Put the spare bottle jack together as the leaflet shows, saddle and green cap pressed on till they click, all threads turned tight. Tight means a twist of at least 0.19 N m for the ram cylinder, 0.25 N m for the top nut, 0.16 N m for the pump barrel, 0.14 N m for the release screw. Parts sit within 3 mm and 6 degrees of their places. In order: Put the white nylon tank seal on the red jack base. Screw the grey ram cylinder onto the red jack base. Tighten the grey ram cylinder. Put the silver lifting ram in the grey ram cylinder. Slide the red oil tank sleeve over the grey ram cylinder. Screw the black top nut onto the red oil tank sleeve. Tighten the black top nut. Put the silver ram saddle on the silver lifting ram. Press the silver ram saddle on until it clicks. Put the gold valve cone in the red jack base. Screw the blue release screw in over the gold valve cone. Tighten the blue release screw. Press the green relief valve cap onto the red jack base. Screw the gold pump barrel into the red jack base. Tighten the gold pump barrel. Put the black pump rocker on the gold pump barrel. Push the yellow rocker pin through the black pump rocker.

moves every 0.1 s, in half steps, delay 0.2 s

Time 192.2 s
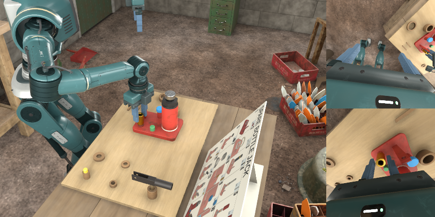C538 R478694479501600502557498582034e417628436 L474641567500600499517499401110e439587634

R500500500500388500500
R500500500500388500500
R500500500500386500500e503494499
R500500500500386500500
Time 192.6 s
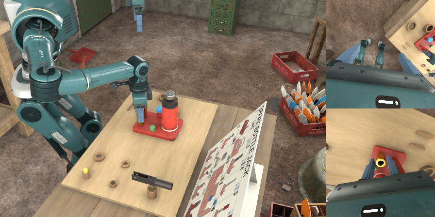C538 R478694479501600502476499597034e417628436 L474641567500600499517499401110e439587634

R500500500500388500500
R500500500500388500500
R499500502502388501500
R500500500502388501500
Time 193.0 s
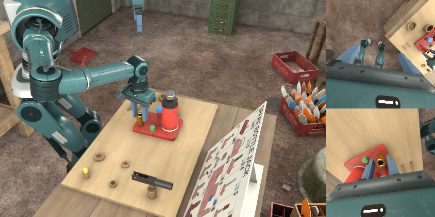C538 R478694479501600501412500547034e417628436 L474641567500600499517499401110e439587634

R500500500500388500500
R500500500500388500500
R500500500500392500500
R500500500500414500500
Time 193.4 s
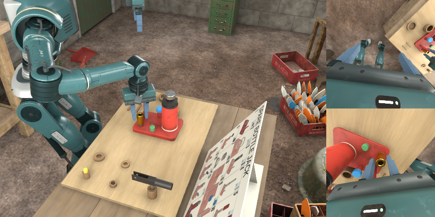C538 R478694479501600502406501465034e417628436 L474641567500600499517499401110e439587634

R500500500500438500466
R500500500500466500500
hold
R500500500500498500500
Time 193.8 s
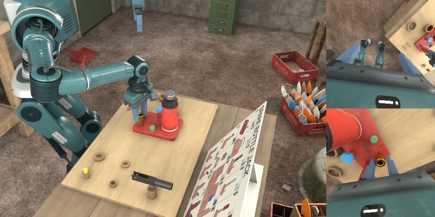C538 R478694479501600502441502419027e417628436 L474641567500600499517499401110e439587634

R500500500500506500500
R500500500500536500500
R500500500500568500500
R500500500500592500500
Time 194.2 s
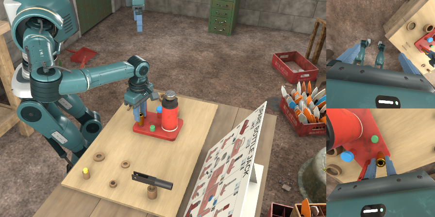C538 R478694479501600502439502421025e417628436 L474641567500600499517499401110e439587634

R500500500500606500500e500492500 Le498500499
R500500500500612500500
R500500500500612500500
R500500500500612500500
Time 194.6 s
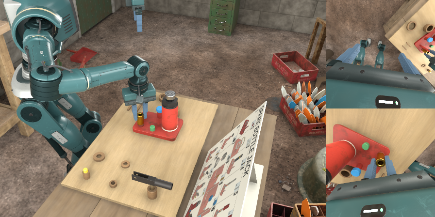C538 R478694479501600502402501480025e418628436 L474641567501600499517499401110e439587634

R500500500500614500500
R500500500500612500500
R500500500500614500500
R500500500500614500500
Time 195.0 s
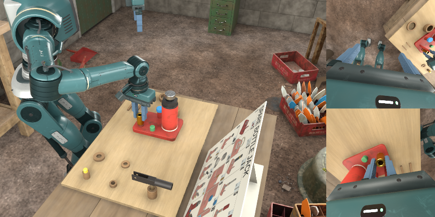C538 R478694479501600502420500559025e417628436 L474641567500600499517499401110e439587634

R500500500500614500500
R500500500500612500500
R501500498500612500500
R501500498500612500500
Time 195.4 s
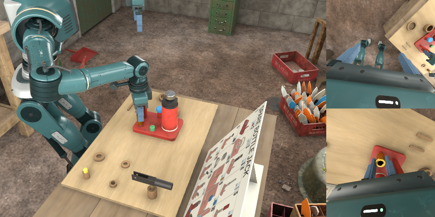C538 R478694479501600502491498600025e417628436 L474641567500600499517499401110e439587634

R501500498500612500500
R501500498500614500500
R501500498500614500500e503494499
R501500498500612500500
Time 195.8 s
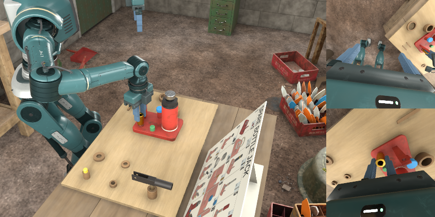C538 R478694479501600502560498580025e417628436 L474641567500600499517499401110e439587634

R501500498500612500500
R501500498500612500500
R501500498500610500500
R501500498500588500500
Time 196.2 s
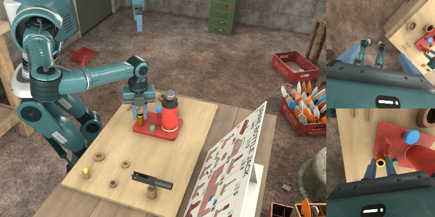C538 R478695480501600501600499498025e417628436 L474641567500600499517499401110e439587634

R501500498500562500500
R501500498500534500500
hold
hold
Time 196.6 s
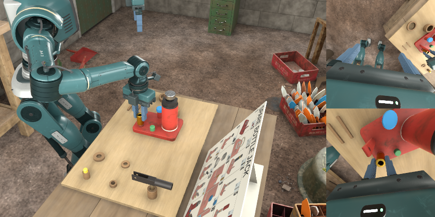C538 R478695479501600501582500443025e417628436 L474641567500600499517499401110e439587634

R499500497500500500510
R499500497500500500509
hold
hold
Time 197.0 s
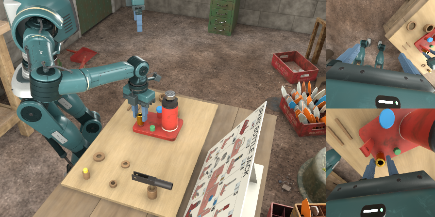C538 R478695479501600501581500441035e417628436 L474641567500600499517499401110e439587634

R501500503500494500500
R500500500500466500500
R500500500500434500500
R500500500500410500500
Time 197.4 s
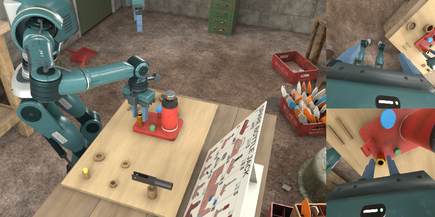C538 R478695479501600501584500445034e417628436 L474641567500600499517499401110e439587634

R500500500500398500500
R500500500500392500500
R500500500500390500500
R500500500500392500500
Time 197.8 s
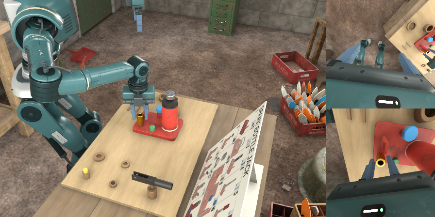C538 R478695479501600501599499510034e417628436 L474641567500600499517499401110e439587634

R500500500500392500500
R500500500500390500500
R500500500500390500500
R500500500500390500500
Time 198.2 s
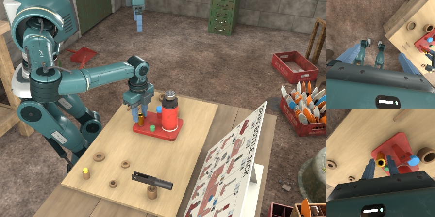C538 R478695479501600501560498580034e417628436 L474641567500600499517499401110e439587634

R502500501500390500500
R502500501500392500500
R500500500500392500500
R498500499500390500500
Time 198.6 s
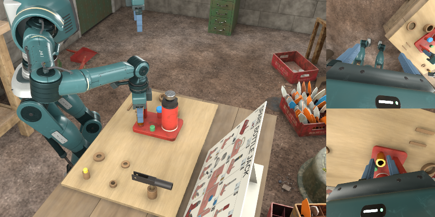C538 R478694479501600501483499599034e417629436 L474641567500600499517499401110e439587634

R498500499500390500500e501494498
R500500500500390500500
R502498501502390501500
R500500500502392501500
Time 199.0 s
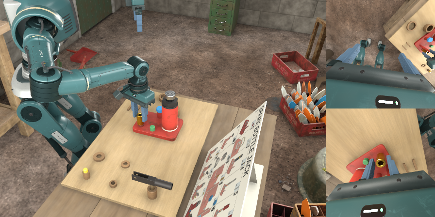C538 R478695479501600501423500563034e417628436 L474641567500600499517499401110e439587634

R500500500500390500500
R500500500500390500500
R500500500500390500500
R500500500500392500500
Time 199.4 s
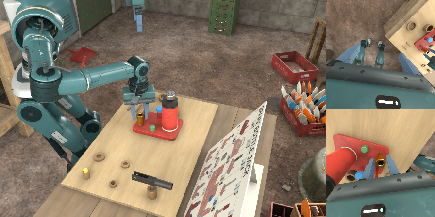C538 R478694479501600502403501477034e417628436 L474641567500600499517499401110e439587634

R500500500500396500500
R500500500500416500500
R500500500500442500466
R500500500500468500500
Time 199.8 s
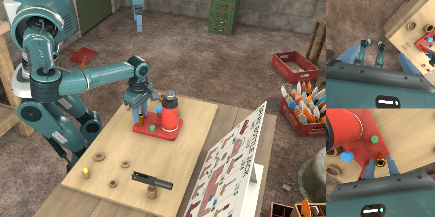C538 R478694479501600502447502415034e417628436 L474641567500600499517499401110e439587634

hold
hold
R498500499500506500500
R498500499500534500500
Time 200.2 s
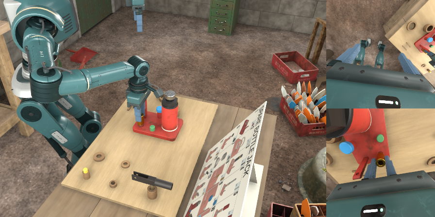C538 R478694479501600502466502406025e417629436 L474641567500600499517499401110e439587634

R498500499500568500500
R498500499500594500500
R498500499500606500500e503494499
R500500500500612500500
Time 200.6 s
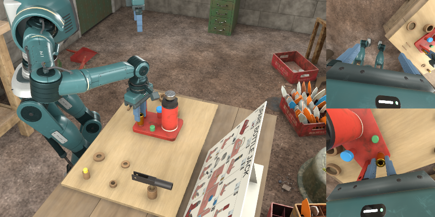C538 R478694479501600502436502423025e417629436 L474641567500600499517499401110e439587634

R500500500500612500500
R500500500500612500500
R500500500500614500500
R500500500500614500500
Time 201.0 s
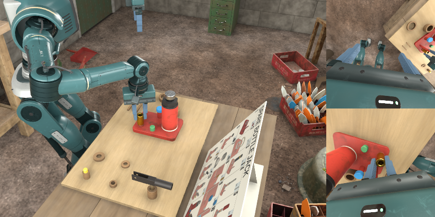C538 R478694479501600502400501495025e417628436 L474641567501600499517499401110e439586634

R500500500500612500500
R500500500500612500500
R500500500500614500500
R501500498500612500500
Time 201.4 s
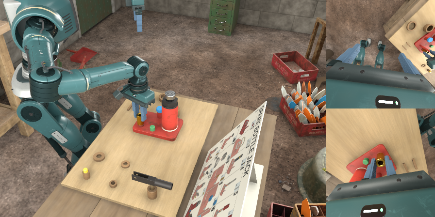C538 R478694479501600502430500571025e417628436 L474641567500600499517499401110e439587634

R501500498500612500500
R501500498500614500500
R501500498500614500500
R501500498500612500500e503494499
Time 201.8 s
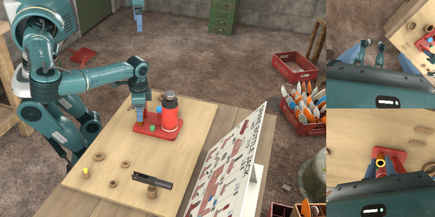C538 R478695479501600501507498600025e417629436 L474641567500600499517499401110e439587634

R501500498500612500500
R501500498500612500500
R501500498500612500500
R501500498500612500500
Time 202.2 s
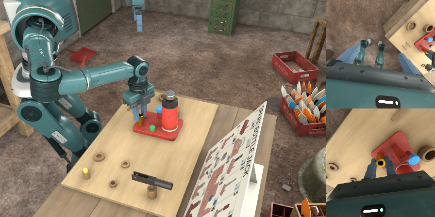C538 R478695479501600501579498561025e417628436 L474641567501600499517499401110e439586634

R501500498500610500500
R501500498500592500500
R501500498500568500500
R500500500500536500500
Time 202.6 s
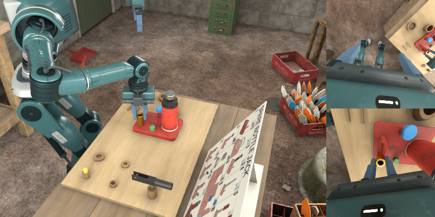C538 R478695479501600501600499496026e417628436 L474641567500600499517499401110e439586634

R500500500500512500500
hold
hold
R500500500500502500515
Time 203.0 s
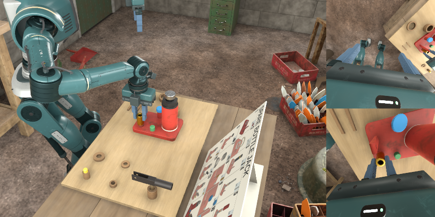C538 R478695479501600501594500466025e417628436 L474641567500600499517499401110e439586634

hold
hold
hold
hold
hold
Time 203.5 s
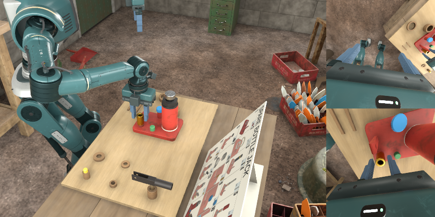C538 R478695479501600501594500465040e417628436 L474641567500600499517499401110e439586634

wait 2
R500492500
R500482500
R500468500
R501458496500498500504
R505454476500482500500
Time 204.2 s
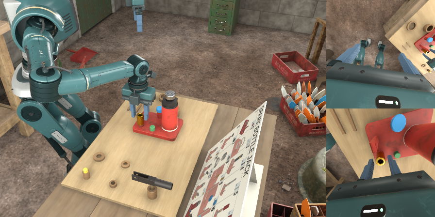C538 R478693479501600501594500465040e417628436 L474641567500600499517499401110e439586634

R508452452500464500500
R511462425500450500500
R515474405500444500500
R517484393500440500500
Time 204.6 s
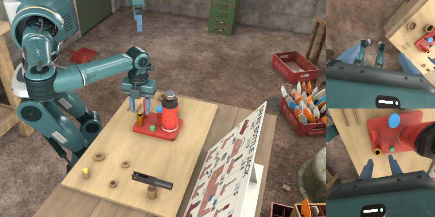C538 R479684476501600501596499474044e414626435 L474641567500600499517499401110e439586634

R517492393500440500500
R517496393500440500500
R518498391498438499500
R519502394498438499500
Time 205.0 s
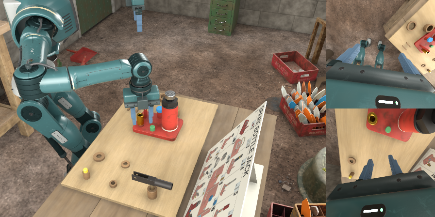C538 R482679452501600501598498521044e409624434 L474641567501600499517499401110e439586634

R519502394498440499500
R518504391498440499500
R518504391498438499500
R518508396498440499500
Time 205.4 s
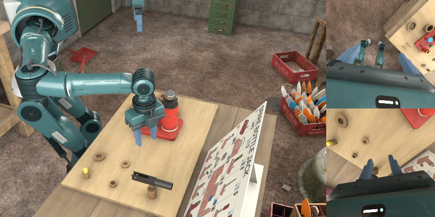C538 R486679428502600501579498561044e411625434 L474641567501600499517499401110e439586634

R519510406498446499500
R513512432498460499500
R509512459498474499500
R505508481498486499500
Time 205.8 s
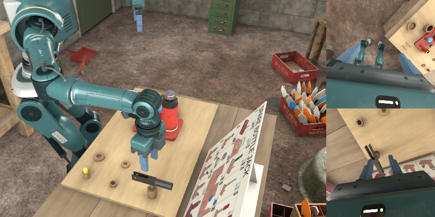C538 R489680408502600501550499586044e421628438 L474641567501600499517499401110e439586634

R502504494498496499500
hold
hold
hold
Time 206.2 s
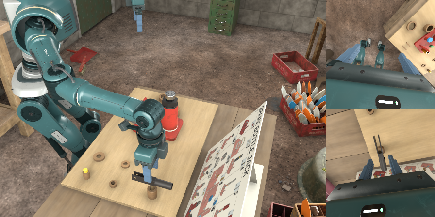C538 R490682400502600500535499594044e426629440 L474641567501600499517499401110e439586634

R502510501e500514500 Le496510499
R502522501498502499500
R500534500
R498540499
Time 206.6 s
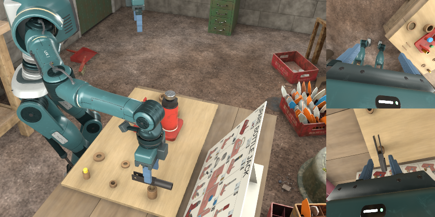C538 R491683400502600500535499594044e426630440 L474641567501600499517499401110e439587634

R500536500
R502526501
hold
R500504500
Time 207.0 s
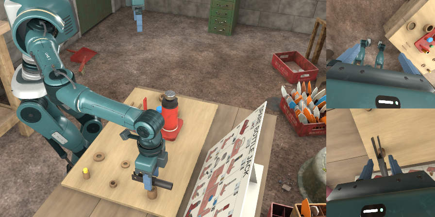C538 R491691400502600499536500593044e426632440 L474641567501600499517499401110e438588634

hold
R500500500500500500460
R500498500500500500460
R500498500500500500462
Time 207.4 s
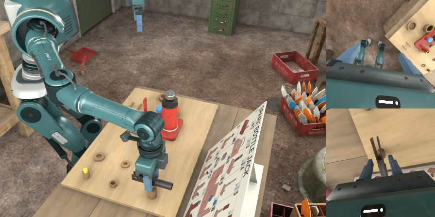C538 R491692400502600499536500593043e426633440 L474641567500600499517499401110e438588634

hold
hold
hold
hold
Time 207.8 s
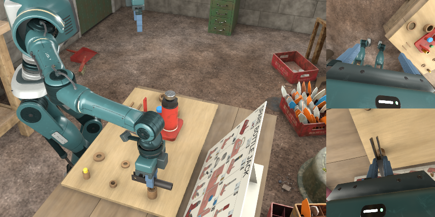C538 R491692400502600499536500593016e426633440 L474641567500600499517499401110e438588634

hold
R500488500
R500472500
R500452500
R499438504500504500500
R496434522500518500500
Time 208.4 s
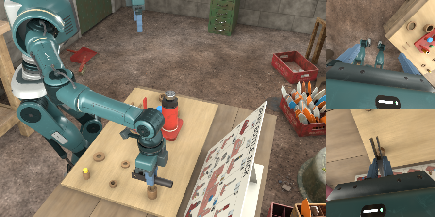C538 R491688400502600499536500593015e426632440 L474641567500600499517499401110e438588634

R493444547500536500500
R489456575500550500500
R484470597502558501500
R481480606502560501500
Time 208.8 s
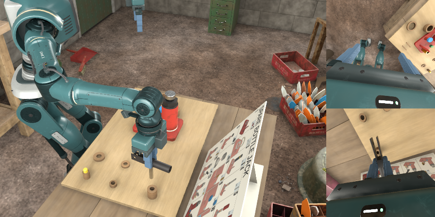C538 R490675407503600499553500585015e422629438 L474641567500600499517499401110e438588634

R479488610502560501500
R482492609502560501500
R482494609502560501500
R481496611502560501500
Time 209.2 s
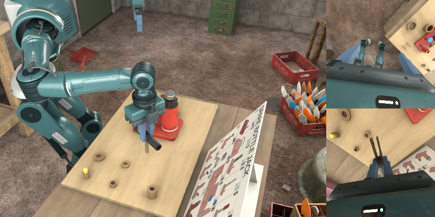C538 R487672427502600499581499559015e412626434 L474641567500600499517499401110e438588634

R481496611502560501500
R483498611502560501500
R483502611503560499500
R484504605503558499500
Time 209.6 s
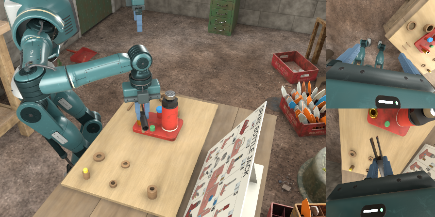C538 R482671454501600499599499512015e410626434 L474641567500600499517499401110e438588634

R484506597502552501500
R490508571502540501500
R494510545502526501500
R497506520500512500500
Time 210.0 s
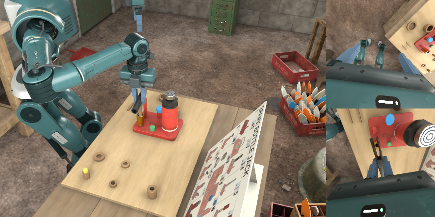C538 R479672473501600500597499476015e415628435 L474641567500600499517499401110e438588634

R500502506500504500500
hold
hold
hold
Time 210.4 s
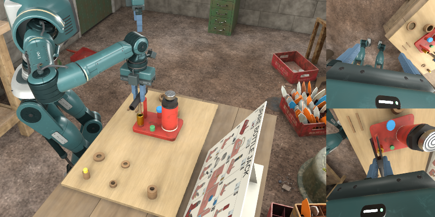C538 R478673479501600501593499464015e417629436 L474641567500600499517499401110e438588634

R500504500
R499508502502500501500
R499516502
R500522500
R500524500
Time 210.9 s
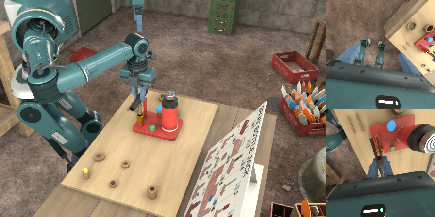C538 R478675479501600502593500464015e417629436 L474641567500600499517499401110e438588634

R500520500
R500514500
R500508500
hold
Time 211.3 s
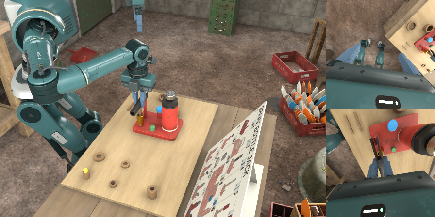C538 R478680479501600502593500464015e417629436 L474641567500600499517499401110e438588634

R500500500
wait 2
R500502500
R500508500
R500514500
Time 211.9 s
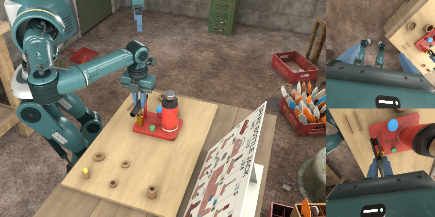C538 R478681479501600502593500464015e417630436 L474641567500600499517499401110e438588634

R500516500
R500514500
R500510500
hold
